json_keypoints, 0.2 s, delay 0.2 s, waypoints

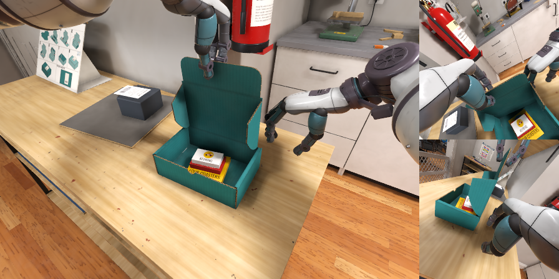R 766 -167 86, -8 20 -98, 13 97 19, 50, tips 21 23 153, 30 93 155, 6 93 154. L 723 14 267, 8 1 -100, -100 1 -8, 10, tips 21 -41 154, 30 -77 155, 6 -66 155. Base. Camera 298 -212 441, 68 39 -62, 47 -88 -3
{"right": {"points": [775.5, -191.1, 202.9, 761.7, -201.0, 79.0, 770.6, -132.7, 92.4], "thumb": [21.0, 22.6, 152.9], "index": [29.5, 93.1, 154.8], "middle": [5.8, 93.3, 154.3]}, "left": {"points": [713.7, 12.4, 386.4, 707.7, 14.2, 265.6, 738.1, 13.9, 268.0], "thumb": [21.0, -40.5, 153.5], "index": [29.7, -76.6, 155.0], "middle": [5.6, -66.3, 155.0]}, "base": [0.0, 0.0, 0.000]}

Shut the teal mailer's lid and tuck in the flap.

{"right": {"points": [775.3, -190.7, 202.8, 761.5, -200.7, 78.9, 770.4, -132.2, 92.4], "thumb": [21.3, 23.2, 153.2], "index": [29.5, 93.2, 154.7], "middle": [5.9, 93.0, 154.2]}, "left": {"points": [713.7, 12.1, 387.1, 713.0, 13.9, 266.7, 732.9, 13.6, 268.3], "thumb": [24.1, -67.4, 143.9], "index": [29.7, -58.2, 148.7], "middle": [6.4, -58.7, 148.8]}, "base": [0.0, -0.4, 0.000]}
